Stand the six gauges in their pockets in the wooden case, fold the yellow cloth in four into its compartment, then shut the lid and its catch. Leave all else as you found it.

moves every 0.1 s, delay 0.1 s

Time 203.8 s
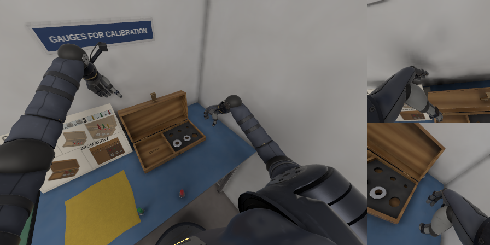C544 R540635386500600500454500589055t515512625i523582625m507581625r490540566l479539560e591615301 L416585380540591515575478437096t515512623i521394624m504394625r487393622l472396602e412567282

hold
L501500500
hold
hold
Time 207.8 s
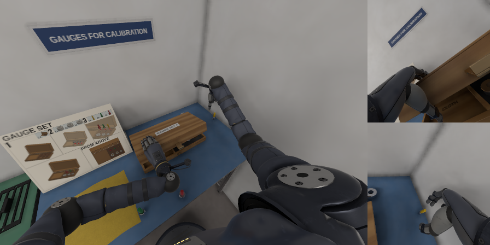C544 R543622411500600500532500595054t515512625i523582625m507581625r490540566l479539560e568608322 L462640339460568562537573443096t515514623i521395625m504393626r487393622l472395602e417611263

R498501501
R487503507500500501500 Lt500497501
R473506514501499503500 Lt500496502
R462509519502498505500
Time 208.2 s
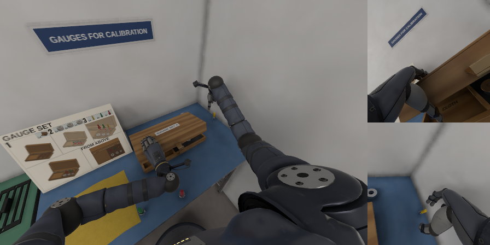C544 R541623412499600500532500595054t515512625i523582625m507581625r490540566l479539560e566608323 L461640339460568562537573443096t515514622i521395625m504393626r487393622l472395602e416611264

R457510522502498505500
R455510524502499505500 Lt500494502
R454511524502499506500
R455516522502498506500 Lt500493503
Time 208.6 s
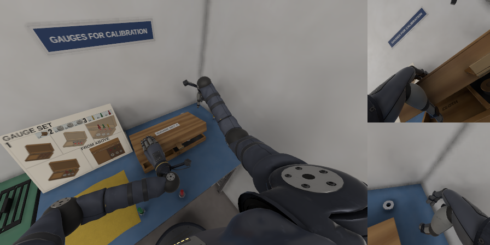C544 R521628423491600502530501596054t515512625i523582625m507581625r490540566l479539560e549603328 L462640339460568561537573443096t515515622i521395625m504393626r487393622l472395602e417611264

R457521519502498505500
R463530513502499503500 Lt500494502
R470537507502500502500 Lt499495501
R479538502 Lt499496501
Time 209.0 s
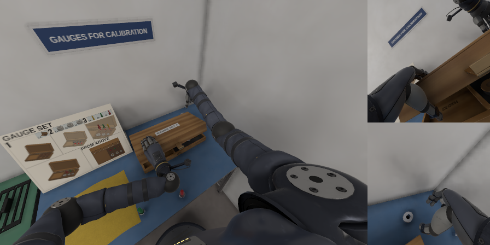C544 R504638430485599504527501596054t515512625i523582625m507581625r490540566l479539560e536598330 L462640339460568561537573443096t516511623i521395625m504393626r487393622l472395602e417611263

R486532499
R493520499
R498510500 Lt499498501
hold
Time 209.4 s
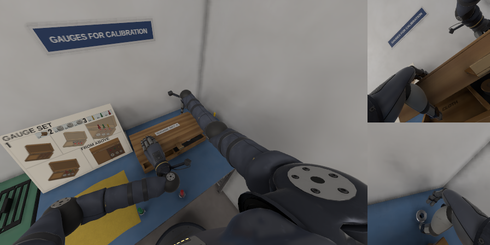C544 R498650430484599504528500596054t515512625i523582625m507581625r490540566l479539560e532598330 L462640339460568561537573443096t515511623i521395625m504393626r487393622l472395602e417611263

Lt499498501
hold
hold
R500510500
R500520499
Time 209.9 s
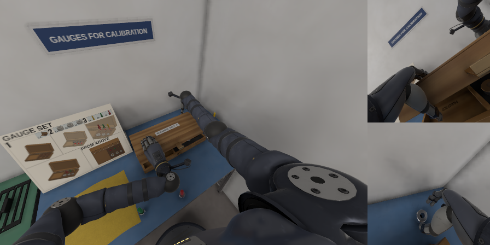C544 R499650430484599505528500596054t515512625i523582625m507581625r490540566l479539560e532598330 L462640339460568562537573443096t515512623i521395625m504393626r487393622l472395602e417611263

R500524499
R500521500
R499512500
R499504500
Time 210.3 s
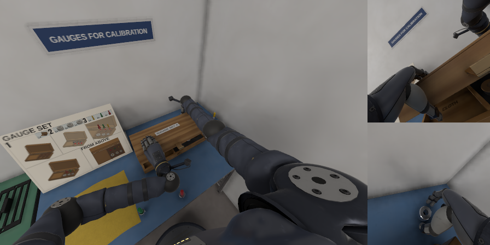C544 R499660430484599504528500596054t515512625i523582625m507581625r490540566l479539560e529596330 L461640339460568561537573443096t515512623i521395625m504393626r487393622l472395602e417611263

R500500500 L500500500
Rt500504500i500496500m500496500
Rt500512500i500488500m500488500
Rm500488500
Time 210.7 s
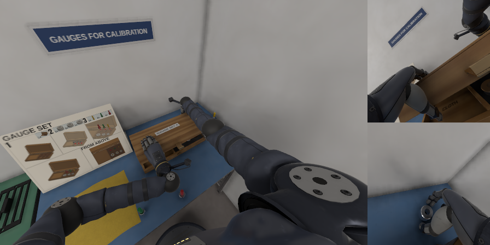C544 R499660430484599505528500596050t515514625i523580625m507579625r490540566l479539560e529596330 L462640339460568562537573443096t515512623i521395625m504393626r487393622l472395602e417611264

Rt500511500i500488500m500489500 Lt500498501
Rt500502500i500499500m500499500
Rt500508498i500497499m500498499r500501498l500500498
Rt501514496i499494498m499495497r500500497
Rt501516495i499493498m499493497l501500497
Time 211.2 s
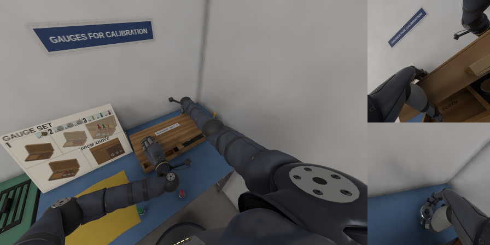C544 R499660430484599505528500596033t515523625i524571625m507570625r490540566l479539559e529596330 L462640339460568561537573443096t515513623i521395625m504393626r487393622l472395602e417611264

R500497500t501516496i499490498m500491498r500500497
R502485501500499500500r500500497l501501497
R507472501500498500500m500492498r500500497
R520466502500496500500r500500497l500500498 Lt500495502
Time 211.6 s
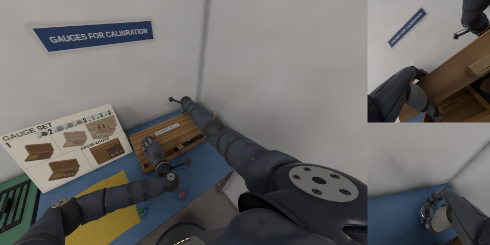C544 R499656430484599505527500596030t515524624i524570625m507569625r490540561l479540555e533598329 L462640339460568561537573443096t515514622i521395625m504393626r487393622l472395602e417611263

R534467501500492500500r500501497l500500498
R543470497500488501500
R544475490500485501500 Lt500496501
R539483481500483500500r500501498l500501498e547515489
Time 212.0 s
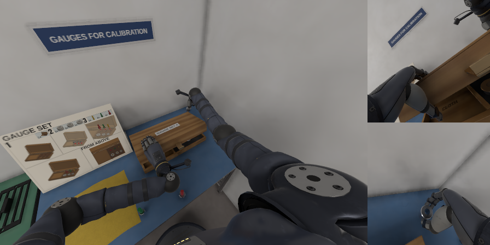C544 R514643429483599503514500599030t515524624i524570625m506569625r490541558l479540553e549605327 L462640339460568561537573443096t515511623i521395625m504393626r487393622l472395602e417611263

R532491474499481500500
R526498468499480500500 Lt501498501
R523501466500480500500r499501499l500501499
R522502466500480501500 Lt500499501
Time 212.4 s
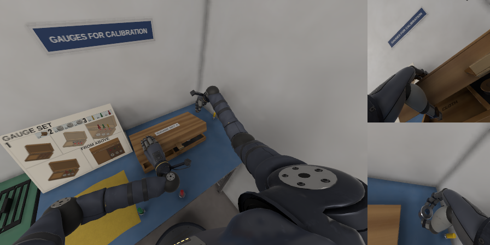C544 R527640417484599498486499599030t515524624i524570625m506569625r490541557l478541551e567611319 L462640339460568561537573443096t515511623i521395625m504393626r487393622l472395602e417611263

R522502466499481501500
R521502467499481500500
R520503468499481500500
R518502473499484501500
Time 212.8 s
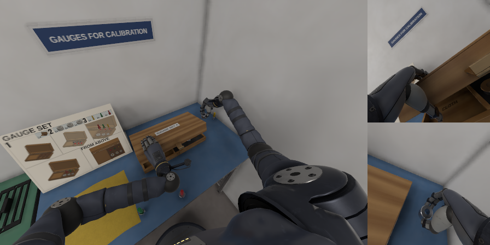C544 R536641403485599494459499591030t515524624i524570625m506569625r490542556l478542551e581613311 L462640339460568562537573443096t515512623i521395625m504393626r487393622l472395602e417611263

R514502479499488501500
R508501488499493500500
hold
hold
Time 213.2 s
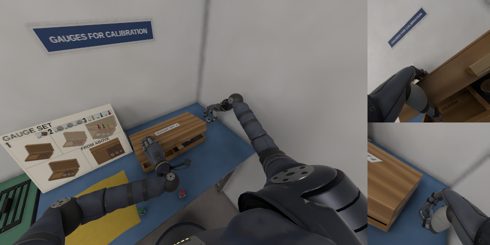C544 R541641395486599491445500584030t515524624i524570625m506569625r490542556l478542551e586613307 L461640339460568562537573443096t515512623i521395625m504393626r487393622l472395602e416611264

Lt501497501
L499498501
L496492504495500497500
L493484509491500494500t500496501
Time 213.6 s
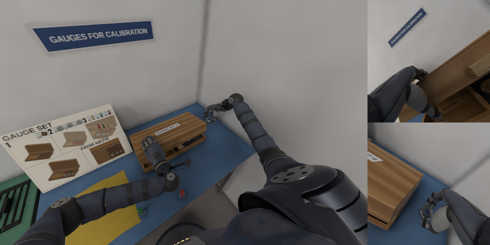C544 R541641395486599491446500584030t515524624i524570625m506569625r490542556l478542551e586613307 L461640340461569561537573442096t515513623i521395625m504393626r487393622l472395602e416611264

L491477514487500492500
Rt502516496r500501499 L489474517485500490500t500494502
L487473519484500489500t500494502e490480510
L486474521483500489500t500493502e492479512
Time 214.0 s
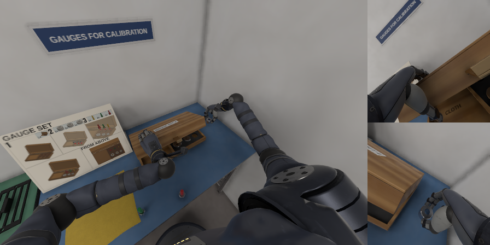C544 R541641395486599491446500584030t515524624i524570625m506569625r490542556l478542551e586613308 L458631345470584546545555430096t515514622i521395625m504393626r487393622l472395602e412605267

L484477523483500490500e495480512
L484479524484500490500t500493502e498481512
L483479525484500489500t500494502e501479513
L482479526484500490500e503478514
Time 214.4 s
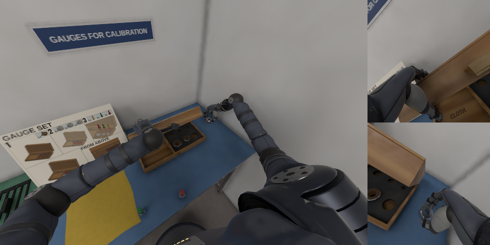C544 R541641395486599491446500584030t515524624i524570625m506569625r490543556l478542551e586613308 L454623352482595527551532420096t515511623i521395625m504393626r487393622l472395602e411598271

L482481528488500492500e505479514
L482485528492500494500e506481513
L481490528495500496500e506483511
L481494529t500498500e506485509
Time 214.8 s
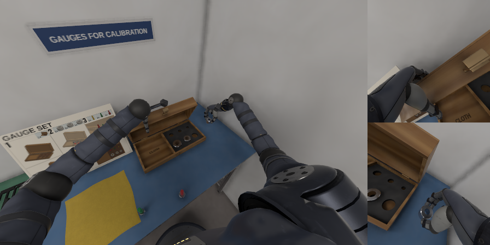C544 R541641395486599491446500584030t515524624i524570625m506569625r490543556l478542551e586613307 L446615364495600508554509416096t515508624i521395625m504393626r487393622l472395602e413588277

L480500529t500499500
L481504528t500501500
L483500526
R498500499 L486492522t500501500e507481509
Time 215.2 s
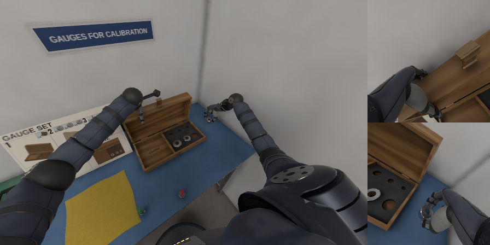C544 R541641395486599491446500584030t515524624i524570625m506569625r490543556l478542551e586613307 L438615376496600506554508416096t515509624i521395625m504393626r487393622l472395602e418583281

R490502492 L490480515502500501500t500501500e500473508
R479505483 L494470509503500502500t500502499e495469505
R472507477 L496461503505500503500t500503499e493474503
R469508476 L497457498505500503500e492480500
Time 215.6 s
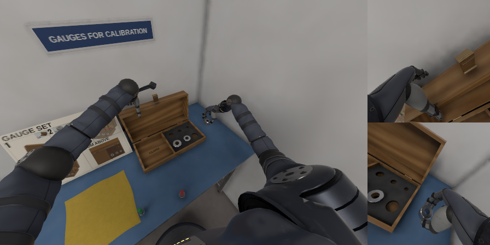C544 R536643391486599491446500584030t515524624i524570625m506569625r490543556l478542551e585617304 L434606382494599509553511416096t515510624i521395625m504393626r487393622l472395602e416571283

R470509477 L494464485503501502500e480489492
R473509479 L489476470502504501500e464497483
R478509483 L484490457500505499500e455509473
R482508487 L481500449498506499500e456518468
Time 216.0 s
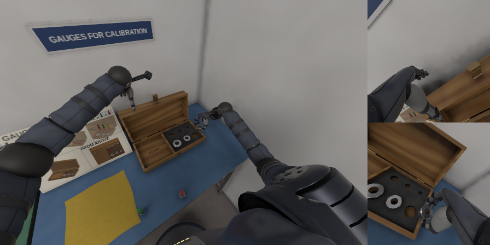C544 R523647381486599491446500584030t515524624i524570625m506569625r490543556l478542551e582621299 L431592374491599514550517415096t515512623i521395625m504393626r487393622l472395602e403569277

R486509490 L480505446497507499500e459520465
R489510493 L481506446497507498500e461516462
R494506496 L481507447497506498500
R498502498 L481510447496506499500
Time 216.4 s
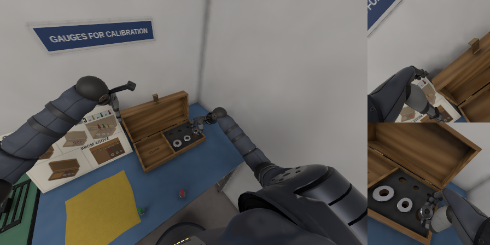C544 R519651378486599491446500584030t515524624i524570625m506569625r490543556l478542551e581623298 L424593355494599513543514411096t515512623i521395625m504393626r487393622l472395602e391575265

L480512448496506499500
L479515449497505499500
L478519450497504499500
L478522451497504499500
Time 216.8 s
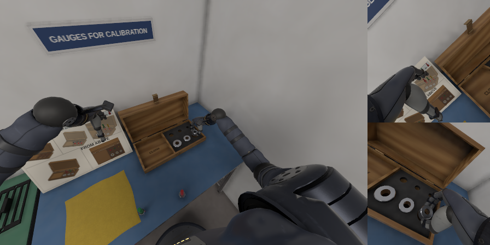C544 R518652378486599491446500584030t515524624i524570625m506569625r490543556l478542551e580624297 L414599330496599509535510407096t515512623i521395625m504393626r487393622l472395602e375581240

L478523453497504499500e481501443
L478524454497503499500e484496441
L478524454497503499500
L478524455497503499500
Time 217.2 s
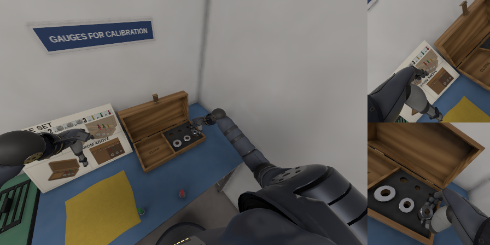C544 R518652378486599491446500584030t515524624i524570625m506569625r490543556l478542551e581624297 L406608313497600506531507405096t515512623i521395625m504393626r487393622l472395602e369581222

L477524455497503499500
L477524455498503499500
L478524455498503499500
L479523456498503499500
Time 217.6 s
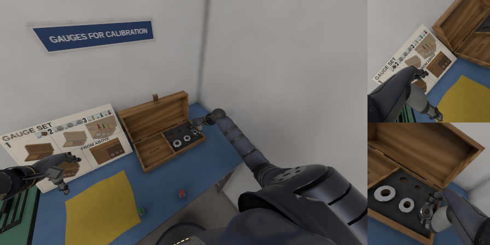C544 R518652378486599491446500584030t515524624i524570625m506569625r490543556l478542551e581624297 L397618293499600503527503404096t515512623i521395625m504393626r487393622l472395602e368575195

L482520462498503499500
L486516470498502499500
L492509484
Ri498490497 L497503495
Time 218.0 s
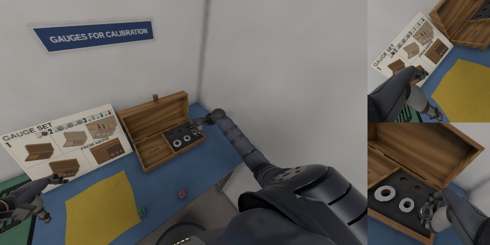C544 R518652378486599491446500584030t515524624i524570625m506569625r490543556l478542551e580624298 L389627277500600501523501403096t515512623i521395625m504393626r487393622l472395602e371562177

hold
L499500500
hold
hold
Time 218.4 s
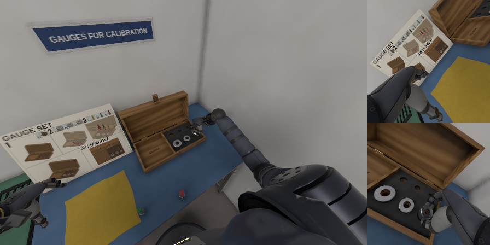C544 R518652378486599491446500584030t515524624i523570625m506569625r490543556l478542551e580624297 L388628276500600500523500403096t515512623i521395625m504393626r487393622l472395602e371561176

hold
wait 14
Rt500516496i499490498
hold
hold
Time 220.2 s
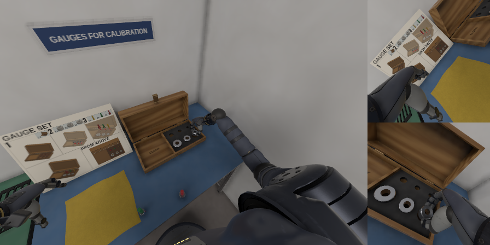C544 R518652378486599491446500584030t515524624i523570625m506569625r490543556l478542551e580624297 L388628276500600500523500403096t515512623i521395625m504393626r487393622l472395602e371561176

hold
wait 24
Rt502516497m500492497
hold
hold
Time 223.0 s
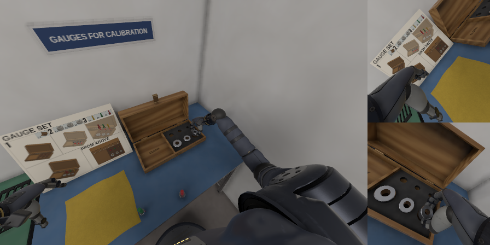C544 R518652378486599491446500584030t515523624i523569625m506568625r490543556l478542551e580624297 L388628276500600500523500403096t515512623i521395625m504393626r487393622l472395602e371561176

hold
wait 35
Rt500517496i499491498m500494498
hold
hold
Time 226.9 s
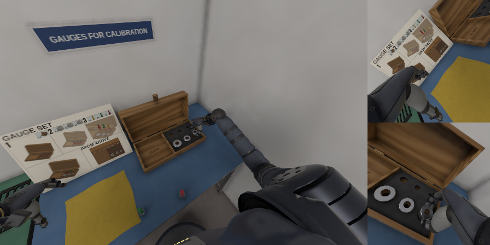C544 R518652378486599491446500584030t514523625i523569625m506568625r490543556l478542551e580624297 L388628276500600500523500403096t515512623i521395625m504393626r487393622l472395602e371561176

hold
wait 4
Rt502517496m500493498
hold
hold
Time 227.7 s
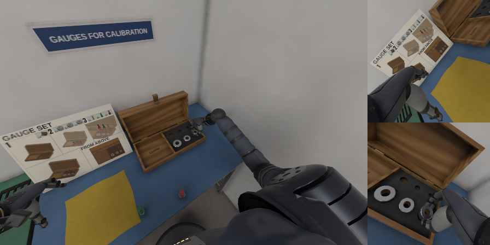C544 R518652378486599491446500584030t514524625i523569625m506569625r490543556l478542551e580624297 L388628276500600500523500403096t515512623i521395625m504393626r487393622l472395602e371561176

hold
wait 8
Rt503517496
hold
hold
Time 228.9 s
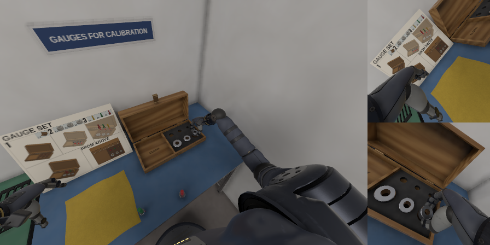C544 R518652378486599491446500584030t515523625i523569625m506568625r490543556l478542551e580624297 L388628276500600500523500403096t515512623i521395625m504393626r487393622l472395602e371561176

hold
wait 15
Rt500517496m500494498
hold
hold
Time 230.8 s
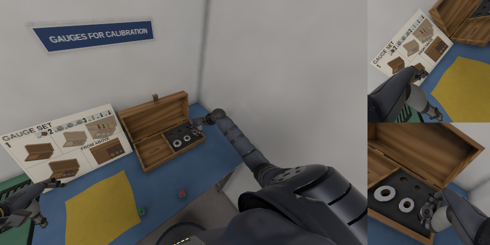C544 R518652378486599491446500584030t515523625i523569625m506568625r490543556l478542551e580624297 L388628276500600500523500403096t515512623i521395625m504393626r487393622l472395602e371561176

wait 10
Rt502517496
hold
hold
hold
hold
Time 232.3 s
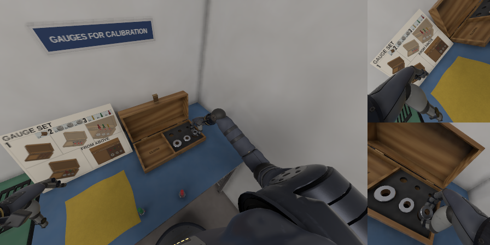C544 R518652378486599491446500584030t515523625i523569625m506568625r490543556l478542551e580624297 L388628276500600500523500403096t515512623i521395625m504393626r487393622l472395602e371561176

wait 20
R500502501
R500504501
R500506501
R500508500
R500510499
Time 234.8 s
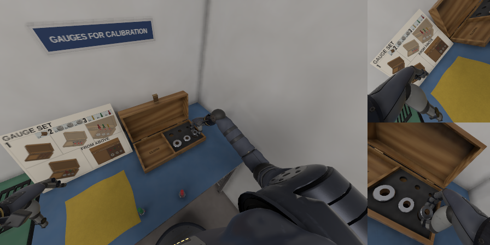C544 R518654378486599491446500584030t515523625i523569625m506568625r490543556l478542551e580624297 L388628276500600500523500403096t515512623i521395625m504393626r487393622l472395602e371561176

R500509499
R500505500
hold
hold
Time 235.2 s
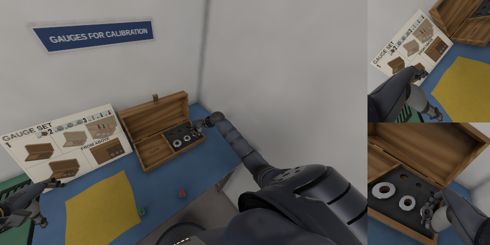C544 R518657378486599491446500584030t515523625i523569625m506568624r490543556l478542551e580625297 L388628276500600500523500403096t515512623i521395625m504393626r487393622l472395602e371561176

hold
hold
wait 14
Rt501509498i500495499m500498500
Rt501500500i500499500m500499500
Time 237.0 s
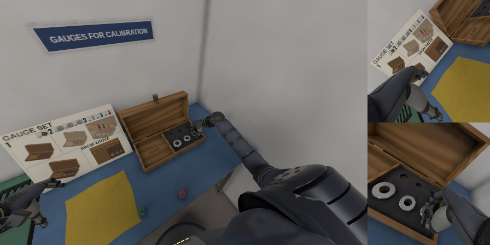C544 R518657378486599491446500584030t515523625i523569625m506568624r490543556l478542551e580625296 L388628276500600500523500403096t515512623i521395625m504393626r487393622l472395602e371561176

Rt500499500i500502500m500502500
Rt500498500i500503500m500503500
Rt500497500i500504500m500505500
Rt500493500i500506500m500508501r500499502l500499501
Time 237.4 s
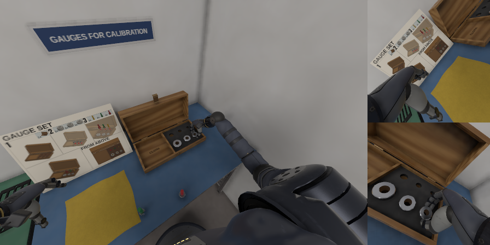C544 R518657378486599491446500584034t515521625i523572625m506569624r490543556l478542551e580625297 L388628276500600500523500403096t515512623i521395625m504393626r487393622l472395602e371561176

Rm500510501r500498506l501497503
Rm500509502r500499504l501498505
Rm500509502r500498504
Rt500501500r500499505l500500502
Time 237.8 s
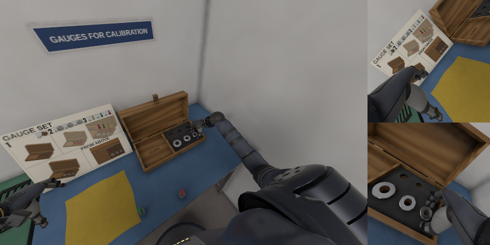C544 R518657378486599491446500584047t515515625i523577625m506576624r490541560l479539554e580625297 L388628276500600500523500403096t515512623i521395625m504393626r487393622l472395602e371561176

R501495501m500507502l500501503
R502483502500500500500r500501503
R507475508502499497500t500506500i501495500m500495500r500500502l501500504
R515474517505498493500m500488499
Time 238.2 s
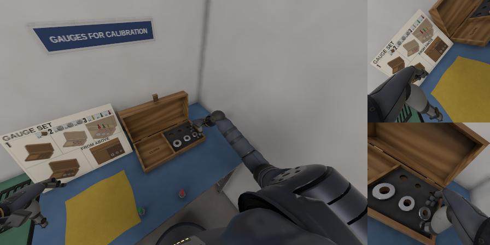C544 R519652379486599492446500584049t515516625i523577625m506583626r490540565l478540558e581623298 L388628276500600500523500403096t515512623i521395625m504393626r487393622l472395602e371561176

R523477525507497490500t500505500i500495500r500500501
R528479529508496488500t499504499i500497500
R530482532509496488500t500504499m500499499l500500499
R531487534508497488500t500509498i500496499m500498499r500500498l500500498
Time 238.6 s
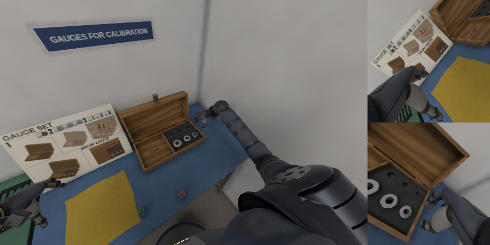C544 R529643390502600502442500581034t515522624i524571625m506571625r490540566l479539560e584615306 L388628276500600500523500403096t515512623i521395625m504393626r487393622l472395602e371561176

R532492534507497490500t500501500i500499500r500500499l500500499
R532496535507496491500t500506499i499497499m500496499r500500498l500500499
R531500535507496492500t500496501i500502501m500500501r500500501l500500501
R531502535507497493500
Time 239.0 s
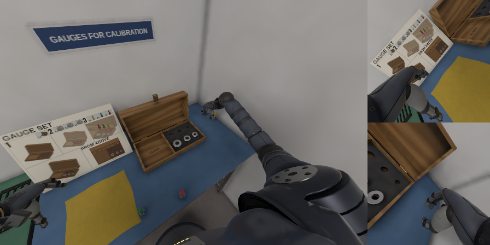C544 R543640406516598513437500578026t515528623i523568625m506569624r490540565l479539558e585609313 L388628276500600500523500403096t515512623i521395625m504393626r487393622l472395602e371561176

R528502532506497494500
R523502526505497495500
R515502517503498496500
R507503508
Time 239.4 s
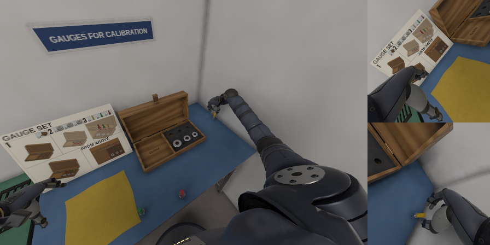C544 R555641418523595521434500575031t515524624i524571626m506570625r490540566l478539559e583605317 L388628276500600500523500403096t515512623i521395625m504393626r487393622l472395602e371561176

R501503502
hold
hold
R500500499
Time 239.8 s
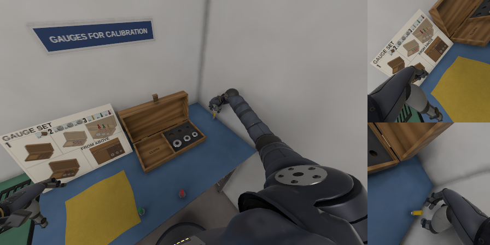C544 R556641420524595521434500575032t515523624i524571626m506570625r490540566l478539559e583605318 L388628276500600500523500403096t515512623i521395625m504393626r487393622l472395602e371561176

hold
R500500500
hold
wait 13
R502510502
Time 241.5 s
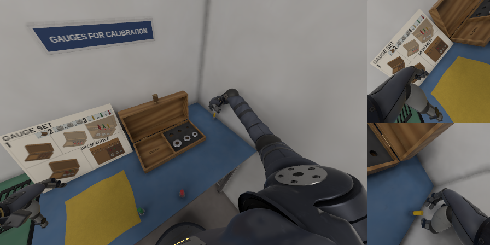C544 R555642419524595521434500575032t515523624i524571626m506570625r490540566l478539559e583605317 L388628276500600500523500403096t515512623i521395625m504393626r487393622l472395602e371561176

R504520505
R503525504
R501523502
R500515500
